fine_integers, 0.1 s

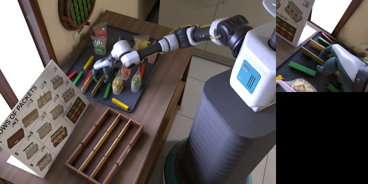R 457 -526 837, 16 21 -96, 76 -65 -1, 28, tips 15 25 124, 24 68 125, 6 68 125, -10 40 67, -22 39 60. Base. Camera 721 389 2044, -27 -51 -82, -89 46 0
45689,-52552,83734,-27271,-12488,-3576,2817,1534,2511,12434,2374,6813,12548,622,6842,12536,-966,4048,6650,-2157,3892,5990,0,0,0

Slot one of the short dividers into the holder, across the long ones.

45653,-52617,83527,-27288,-12483,-3577,2831,1540,2489,12436,2375,6808,12549,582,6852,12474,-967,4049,6657,-2064,3913,5915,0,2,-5
